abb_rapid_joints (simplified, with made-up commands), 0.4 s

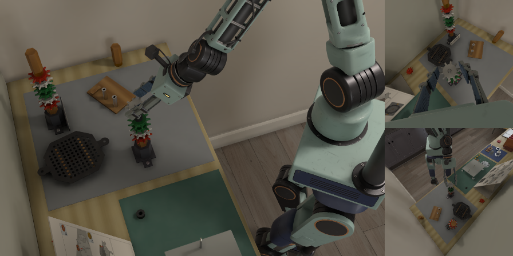R joints 39 25 64 135 -108 29 -73, 517 130 1048, 63 9 -78, 14 -99 0, 61. Torso joints 422. Base. Camera 89 828 2111, 21 -52 -83, -93 -37 0
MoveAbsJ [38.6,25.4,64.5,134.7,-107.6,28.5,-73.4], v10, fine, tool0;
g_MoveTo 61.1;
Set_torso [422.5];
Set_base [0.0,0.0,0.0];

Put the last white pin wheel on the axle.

MoveAbsJ [35.6,32.7,61.8,135.8,-117.9,34.6,-66.4], v100, fine, tool0;
g_MoveTo 55.4;
